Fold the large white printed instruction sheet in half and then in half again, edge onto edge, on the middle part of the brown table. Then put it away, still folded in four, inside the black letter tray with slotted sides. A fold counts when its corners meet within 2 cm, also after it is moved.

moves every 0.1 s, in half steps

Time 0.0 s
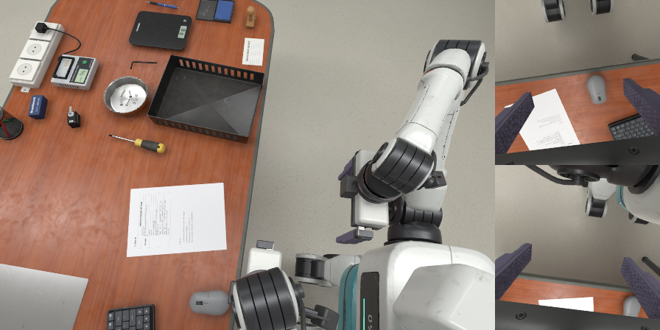C569 R556666291500600500486500401128e600617349 L508659249500600500486500401128e531605178

hold
R500494500 L500494500
R500482500e500482500 L500482500e500482500
R500466500e500464500 L500466500e500464500
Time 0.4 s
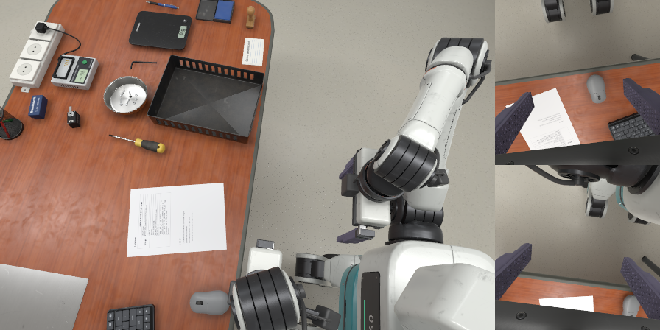C569 R556664291500600500486500401128e600616349 L508657249500600500486500401128e531604179

R500454500e500456500 L500454500e501456502
R500450500e500456497 L500450500e501458502
R500454500e500458497 L500454500e501460502
R500462500e500460500 L500462500e500462500
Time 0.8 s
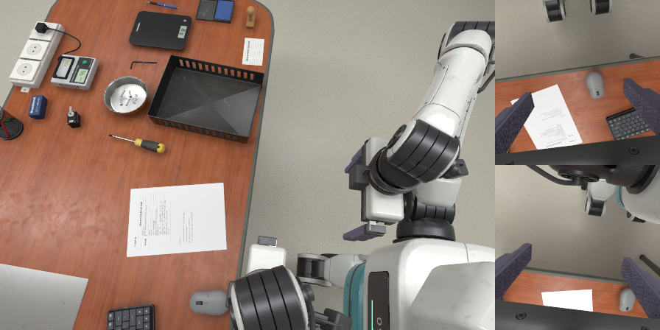C569 R556652291500600500486500401128e600606349 L508645249500600500486500401128e532594179

R500466500e498462501 L500466500e499462498
R500476500e498468504 L500476500e497464497
hold
hold
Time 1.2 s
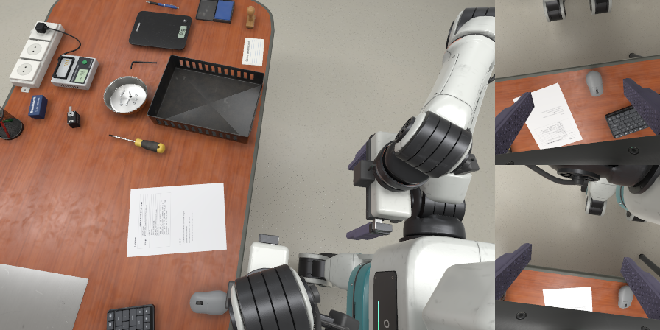C569 R556648291500600500486500401128e600599349 L508642249500600500486500401128e531588178

hold
hold
hold
R500500500 L498500501
L495504504502498499500
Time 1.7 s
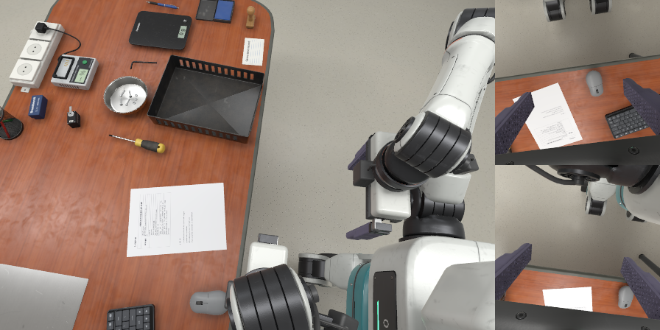C569 R556648291500600500486500401128e600600349 L508642249500600500487500401128e531588179

L488512510506492498500
L478520521510486497500e475520498
L467528530515480496500e465530498
L458538537518474493500e458538496
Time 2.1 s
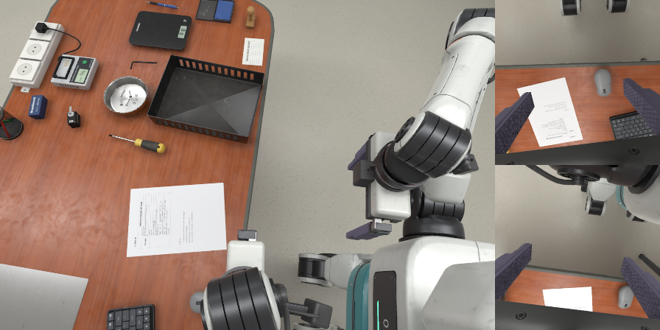C569 R556648291500600500486500401128e600600349 L502647254503600509499509400128e527592178

L452546545521468491500e451548497
L444554549524462488500e446560495
L439564551525456487500e445570491
L434572552527452483500e445578491
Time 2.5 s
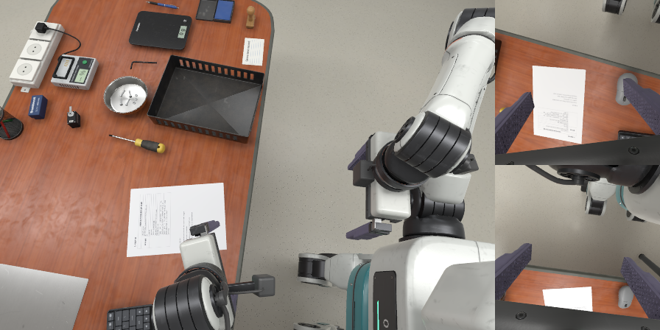C569 R556648291500600500486500401128e600600349 L490660265507596528531525408128e515605178

L433576554527448480500e448586491
L429582549528444477500e454592489
L429590543526442475500e460598486
L431594536524442472500e469600487
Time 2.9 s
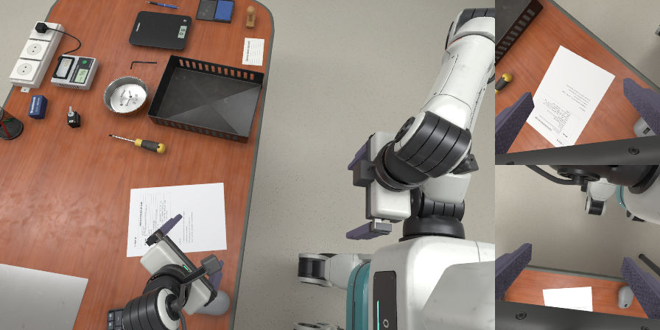C569 R556648291500600500486500401128e600600349 L475679275508587550571530436128e505625176

L433598529523442471500e475600489
L439600520521444472500e485596482
Re500500500 L446598511519448473500e490594482
L454594504517452473500e497588484
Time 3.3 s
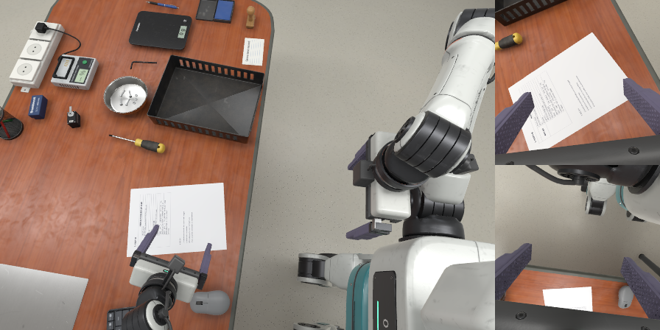C569 R556648291500600500486500401128e600600349 L462701279503577564595518475128e501647173

L462586501514456476500e501574489
L469578497512462480500e504564489
L476566494509470482500e508554488
L484552493507476486500e505542493
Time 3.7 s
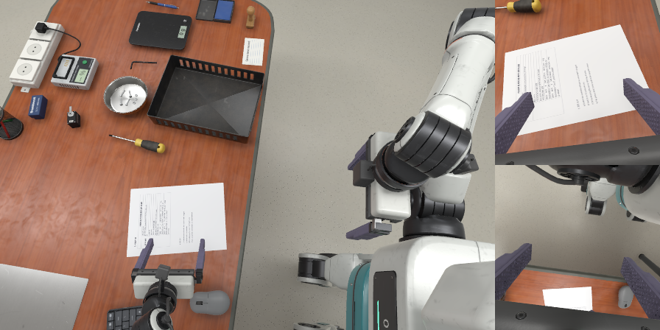C569 R556648291500600500486500401128e600600349 L456716279497572569600504500128e502662171

L491536495504484492500e505528493
L495518497502492496500
hold
L500500500
hold
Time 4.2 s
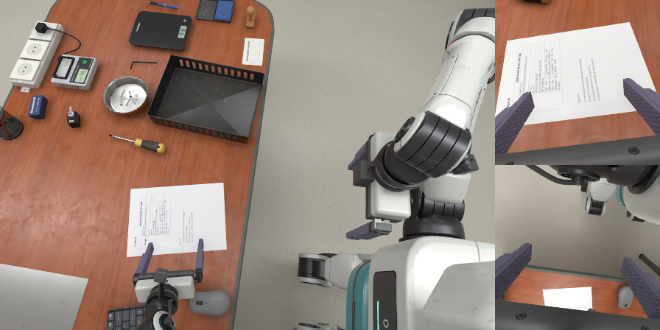C569 R556648291500600500486500401128e600600349 L454721278495571571600500508128e503666170

hold
R487512497497518500460 L500506500500500500460
R472524495493538498460 L498512501500500500460
R458538493489554496460 L498518501500500500460
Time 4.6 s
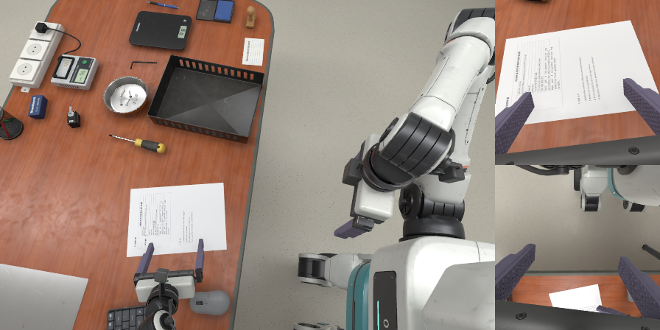C569 R552652290501600496467497406107e599600349 L454722278495571571600500508128e503666171

R450548493486566496460 L498522501
R446554495486572496460 L498524501498500501460
R446558501486574493460 L498524501500500500471
R448562507486574493460 L497524503
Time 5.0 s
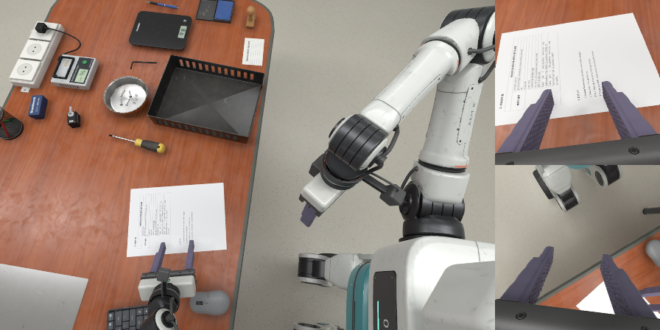C569 R542663289501599486427492432067e596600349 L454727278495571570600500508070e503669172

R449564511486574493477 L496524501
R453568516485574494500 L498522501
R457572520485574494500 L498520501
R461576525485574494500 L500518500
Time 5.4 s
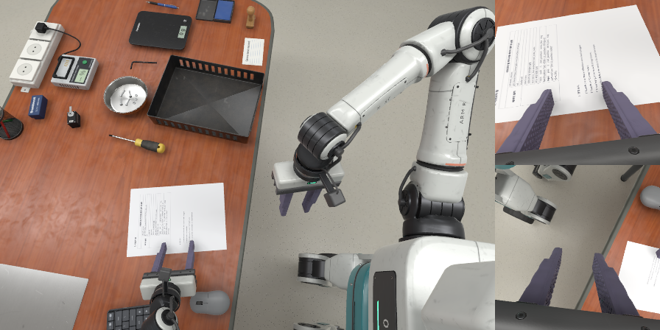C569 R530680294495597475401493491044e595604352 L453732279495571571600500508070e504672174

R465580529485574494500 L500518500
R468580534482572494500e511526517 L500514500
R473580536482572494500e516524516 L500510500
R480580538481572495500e523528515
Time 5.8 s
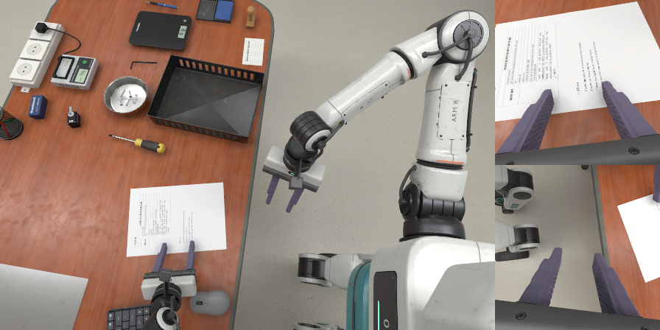C569 R524698301484593467411501545044e596610356 L453734279494570571600500508070e505673174

R482580538477572498500e526524512 L502512499
R487578537474570501500e524516506
R491576533473570502500
R493570532471568503500
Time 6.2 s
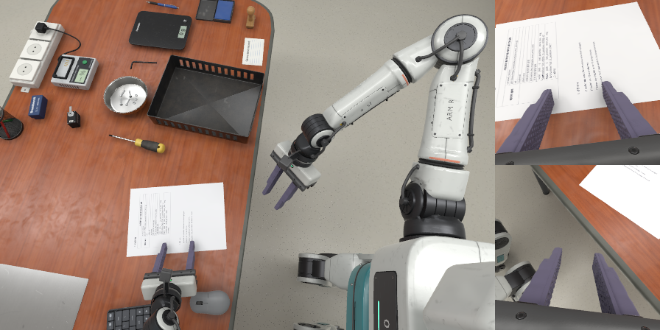C569 R521715308465585462447515583044e601614359 L453734279494570571600500508070e505673174

R493564529468568506500
R494556524465566508500
R494548521462564511500
R491542518462564514500
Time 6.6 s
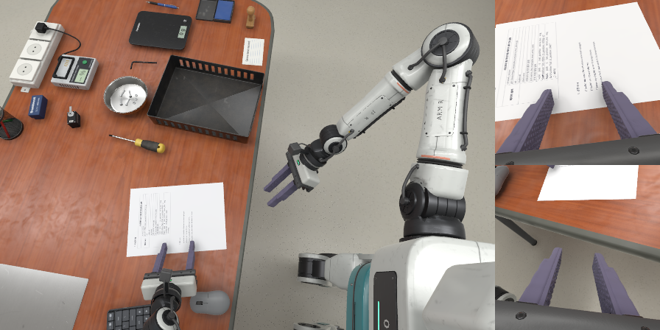C569 R520727313440571463490539591044e604622362 L453734279494570571600500508070e505673174

R489536515460562515500
R489530512459560516500e507570518
R488524507457558517500
R488520507456556519500
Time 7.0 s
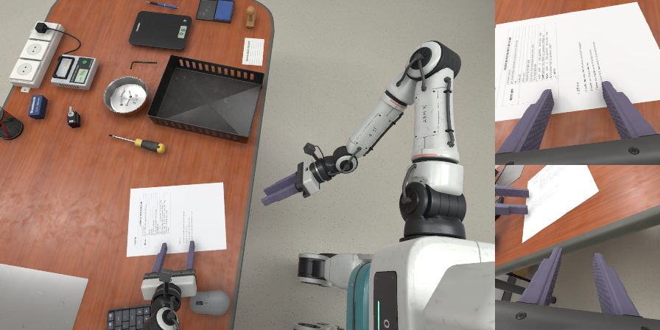C569 R517733315418551476521567571044e605638365 L453734279494570571600500508070e505673174

R486514509455556522500
R488510507453554521500
R490508506451552523500
R491506508451552525500
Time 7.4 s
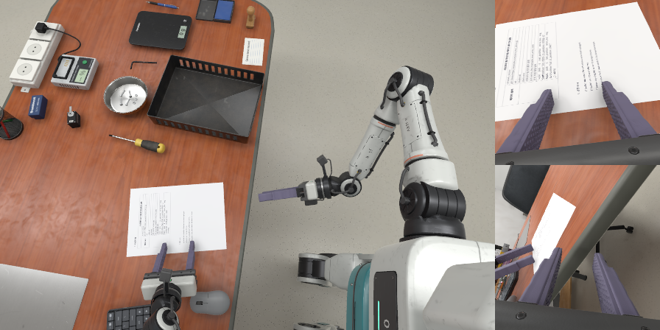C569 R515735316405530497528591530044e603659366 L453734279494570571600500508070e505673174

R494506508454550526500
R499504506461540522500
R501502504470530517500
R500502503484516508500
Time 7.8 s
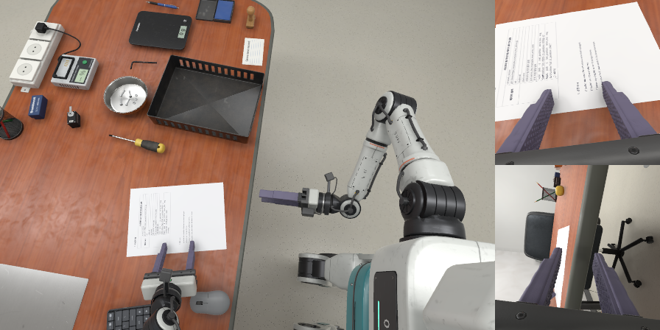C569 R515736317403518517517598497044e602678361 L453734279494570571600500508070e505673174

R498500501
hold
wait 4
R497502500
hold
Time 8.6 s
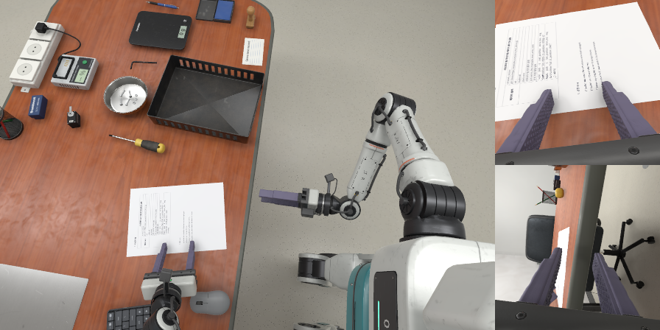C569 R515736317403518518517598497044e602679361 L453734279494570571600500508070e505673174

hold
R498500501
hold
L523510502497510500500
R496500501 L562510508497524500500
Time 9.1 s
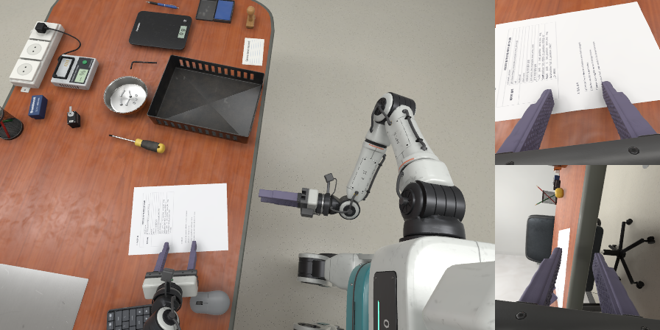C569 R514736317403518518517598497044e602679361 L457734279498570571600500503070e505673174

R496500501 L591510513497532500500
R496500501 L600510511497534500500
R496500501 L579510507497528500500
R496500501500502500500 L541510502
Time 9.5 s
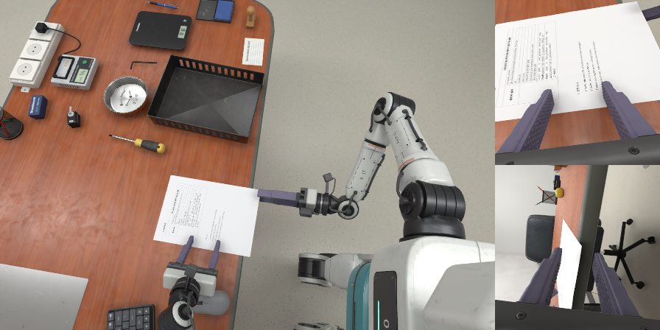C569 R513736317403518518517598497044e602679361 L473734281511570570599500484070e505675172

R496500501
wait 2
L504508499
hold
L503508497498502501500
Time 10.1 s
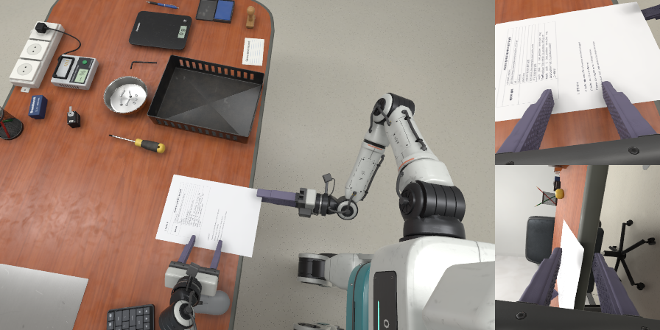C569 R513736317403518519517598497044e602679360 L474734282513570570598500482070e505675172

hold
hold
R493502501500500500460 L502508499
R487500503500500500460 L500508500
R487500503500500500460
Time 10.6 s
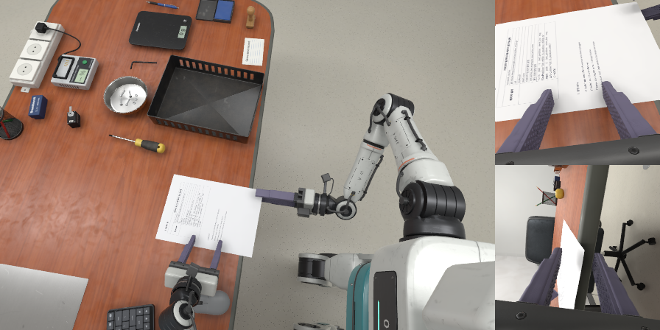C569 R511736318403517519517598497044e601680360 L474734282513570570598500482070e505675172

R490500503
hold
R498502501500500500470
R500502500
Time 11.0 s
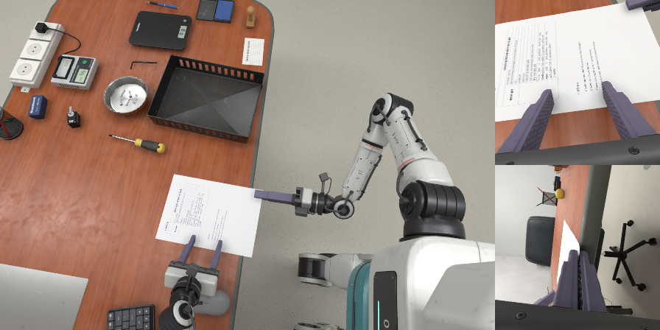C569 R510736318403517519517598497001e601680360 L474734282513570570598500482070e505675172

R500500500503500500500
R500490500513500497500
R499480498526500494500
R496468495542500494500
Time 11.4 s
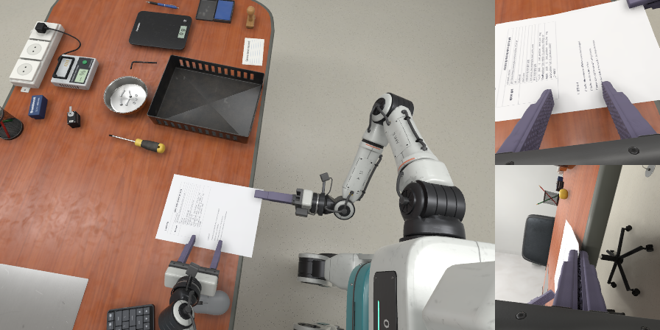C569 R510734318404518520519598507001e601679360 L474734282513570570598500482070e505675172

R496460493552500493500
R495458488555498494500
R494458487557498494500
R493462482557498494500
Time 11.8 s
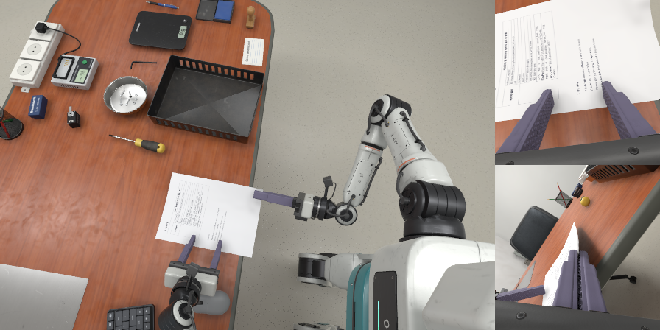C569 R509725315404513526524586546001e600681360 L474734282513570570598500482070e505675172

R495464478556496495500
R494466474556494495500
R494472474553494495500
R496484485534498497500
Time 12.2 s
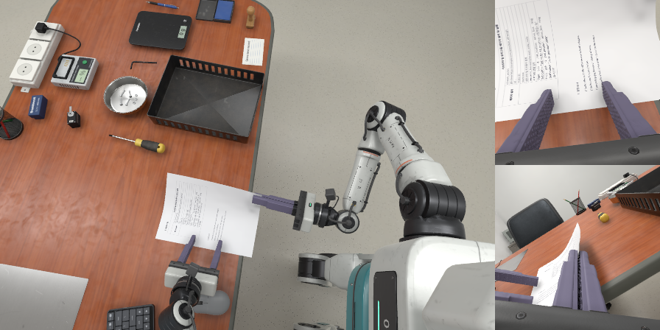C569 R508717310404506527525559577001e598686358 L474734282513570570598500482070e505675172

R498494494
hold
hold
R496492485524494498500e490500501 L500508497
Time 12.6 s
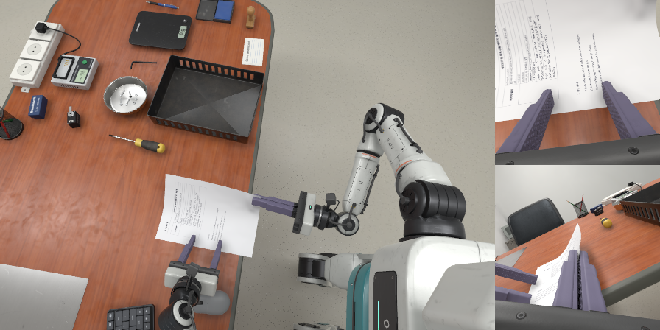C569 R508716309404505527525554580001e598687357 L474734282513570570598500482070e505675172

R491482471547490494500e483504498 L498508494500498500500
R486478465555488494500 L495508491500494500500
R484482462555484494500 L493508485497492500500
R482486460553478495500 L491508479497488500500
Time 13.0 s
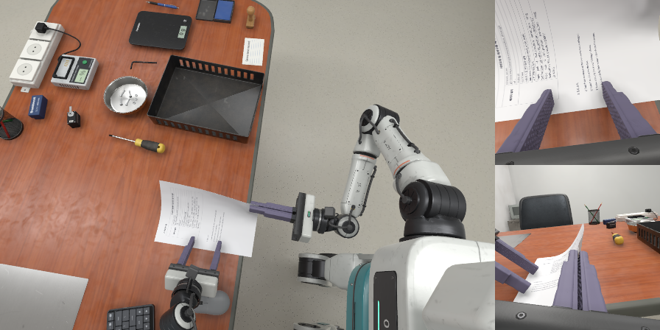C569 R505712302402501519518519597001e595688357 L473734281511570571599500485070e505675170

R480488460553476495500 L488508476498486501500
R478492458552476493500 L487508472497486500500
R477494457550476495500 L486508470497484500500
R477496457550474497500 L486508470498484501500
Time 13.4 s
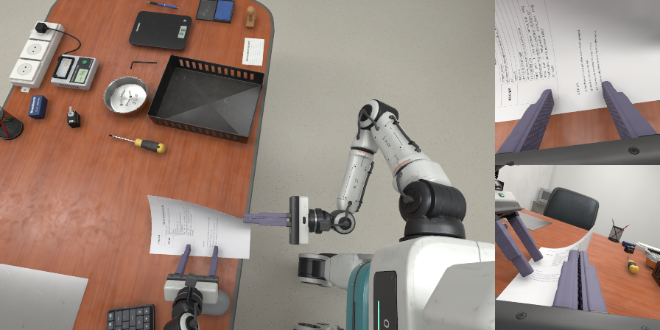C569 R501710294400501503503484599001e593684358 L471734276504570571600500495070e505674163

R478500461547476497500 L486508470497484500500
R486502477530484498500 L491508479497490500500
hold
hold
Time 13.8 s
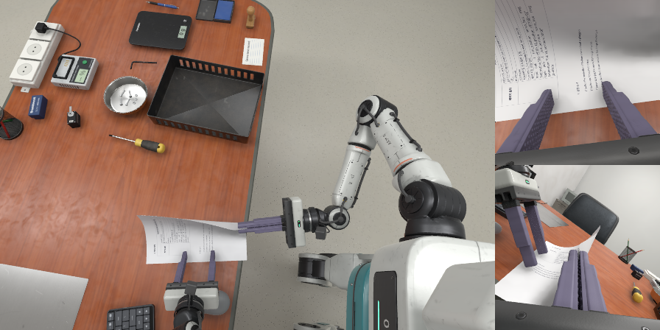C569 R498710287401503489489457590001e591682360 L469734272497570571600500504070e505673159

hold
hold
hold
R499500498
R499500498502500499500
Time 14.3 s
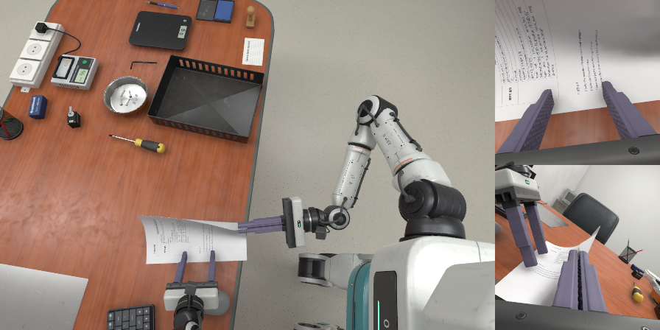C569 R498710287401503489489458590001e591682360 L469734272497570571600500504070e505673159

R491502486517492499500 L494508487497492500500
R482504469538482499500 L488508476497486500500
R480506460550478500500 L484508469497484500500
R481510459554476502500 L484508469497482500500
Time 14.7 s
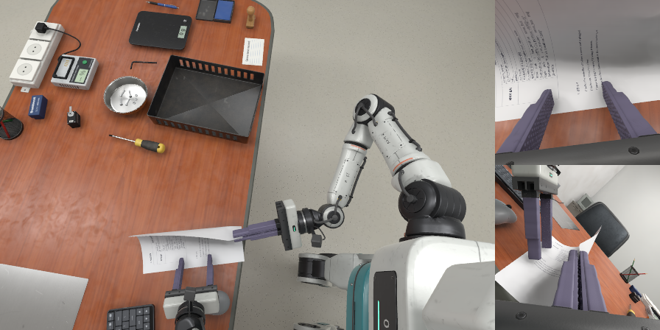C569 R495711282402507480480437575001e589681360 L467734268492570571599500512070e506671155

R485516460555478504500e473496499 L487508472498484501500
R489522462554482505500 L488508473498486501500
R492532465555486506500 L489508478499488498500e500486484
R494538468553488508500 L492508481497490500500e499486490
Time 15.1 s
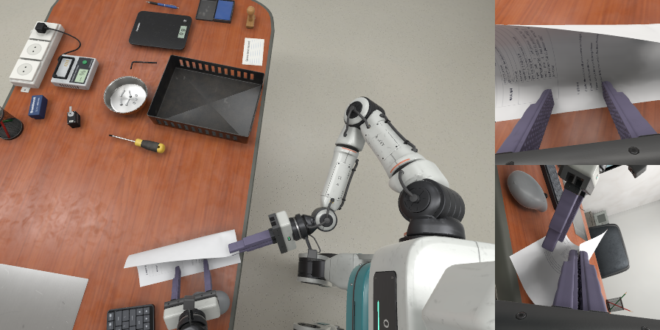C569 R492717272406514470475410535001e583682359 L464734263483570570597500524070e506669151

R497526481536492506500 L494506487497494500500
hold
R499502498
hold
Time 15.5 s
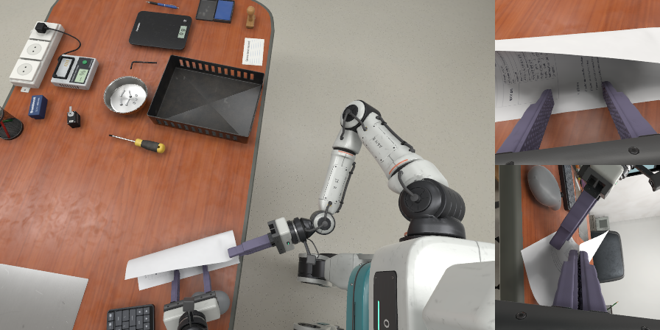C569 R492719270406516470476406525001e581684357 L463734262482570569597500525070e506668150

hold
hold
hold
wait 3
R500508497510500502500
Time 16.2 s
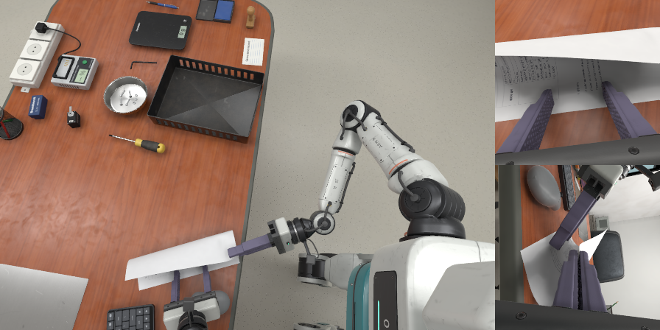C569 R492719271406516470476406525001e581684357 L463734262482570569597500525070e506668150

R499518496519500505500
R499528493526500507500
R501534492532500507500
R501536492528500505500
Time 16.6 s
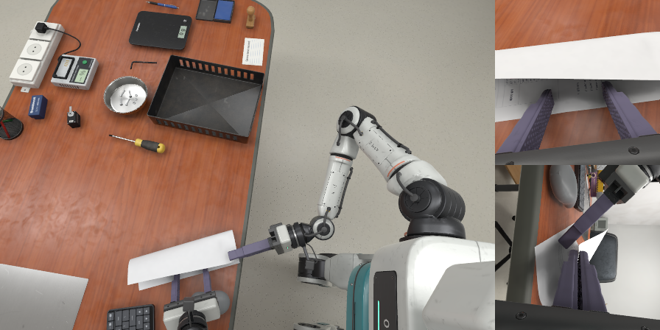C569 R492725269405517473481402506001e579688354 L463734262482570569597500525070e506668150

R499538493522500505500
R500536497513500503500
R500530500506500501500
R500524500
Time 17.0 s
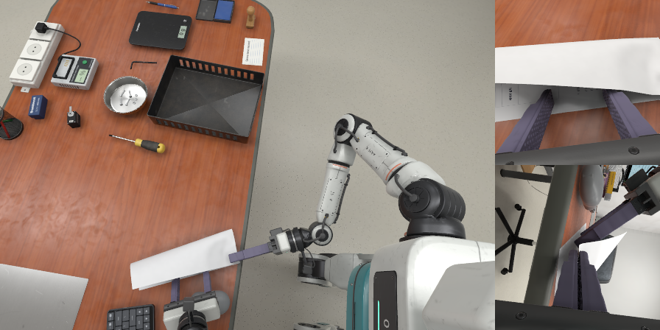C569 R492732268405517475483401496001e577692351 L463734262482570569597500525070e506668150

R500520500 L501504494
L506490482
L512472467497500500490
L523454450500500500470
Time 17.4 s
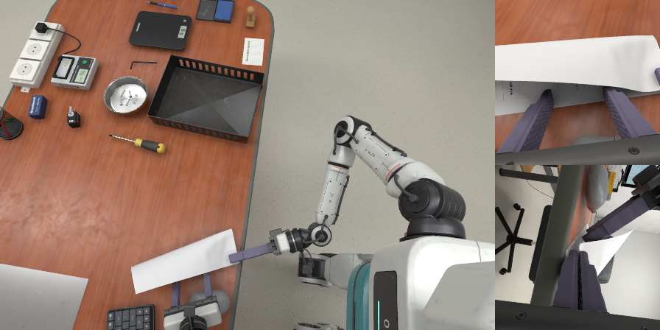C569 R491733268405516475485401496001e578693351 L465731258482571568597500526070e507666146

R500510500 L539450441
L563452466
L582456499
L588458518
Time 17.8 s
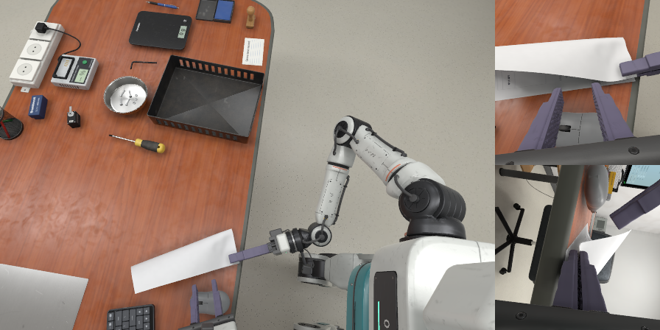C569 R491733268405516475485401496001e577693351 L478720251482570569597500526040e511660134

L581458529
L553464555e478486542
L519476583e465486573
L493500592e468506589
